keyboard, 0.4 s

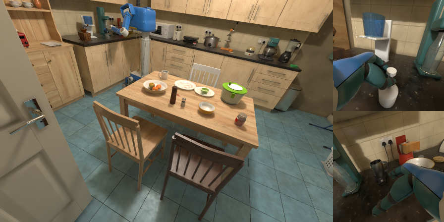R -710 354 3137, -71 56 -43, -52 0 86, 96, tips 15 -12 123, 21 106 124, 4 106 125. L -968 422 2694, -19 63 75, 98 17 11, 10, tips 15 -32 124, 21 -57 125, 4 -57 125. Base. Camera 525, 7 58 81, 99 -12 0

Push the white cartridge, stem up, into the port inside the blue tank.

L> a3 r27 s1 x10
